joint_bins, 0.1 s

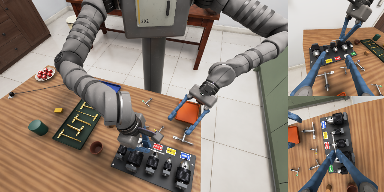R joints 69 21 -62 76 -142 106 -56, 640 -65 122, 9 27 -96, 93 -36 -1, 1. L joints 65 55 -87 120 38 -30 -129, 559 70 141, 59 -66 -47, -75 -66 0, 70. Camera 817 -55 667, -61 -2 -80, 2 100 -4

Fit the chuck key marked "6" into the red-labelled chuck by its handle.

128 128 128 128 128 127 128 0 128 128 128 128 128 128 128 144
